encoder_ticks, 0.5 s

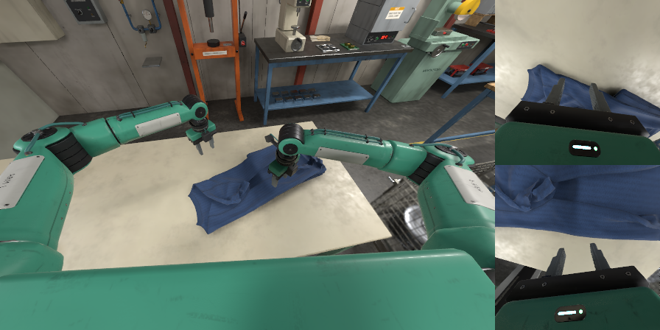R joints 68 41 -81 119 73 -92 36, 476 -146 963, 0 0 -100, 65 -76 0, 50. L joints 79 31 -89 83 81 -84 93, 660 155 958, 0 0 -100, 65 -76 0, 50. Torso joints 714. Base. Head -3 52. Camera 132 -4 1498, 62 -3 -79, -5 -100 0
2827,2520,1123,3401,2878,996,2454,50,2949,2398,1034,2995,2974,1091,3107,50,714,0,0,2048,2015,2635

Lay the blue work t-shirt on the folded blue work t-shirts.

2804,2444,1109,3407,2845,982,2568,53,2935,2422,1028,3030,2962,1101,3084,53,714,0,0,2048,2014,2634
